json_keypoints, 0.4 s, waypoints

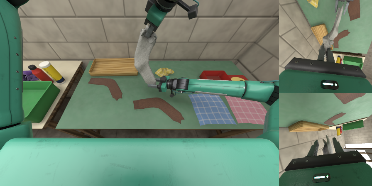R 575 -83 162, 41 84 -36, -90 43 -1, 50. L 570 -44 486, 46 24 -85, -82 49 -30, 8. Base. Head 0 54. Camera 128 -1 662, 58 0 -81, 0 -100 0
{"right": {"points": [525.7, -183.5, 204.8, 606.0, -97.7, 162.3, 543.3, -67.5, 161.6]}, "left": {"points": [514.5, -72.9, 588.8, 558.3, -36.8, 482.2, 581.0, -50.4, 490.5]}, "base": [0.0, 0.0, 0.000], "head": [0.002, 0.949]}

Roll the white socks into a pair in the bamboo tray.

{"right": {"points": [525.4, -184.5, 204.2, 605.6, -98.4, 162.3, 542.9, -68.4, 161.4]}, "left": {"points": [511.9, -77.6, 580.7, 556.9, -42.2, 474.5, 577.1, -54.3, 481.9]}, "base": [-0.1, 0.5, 0.000]}
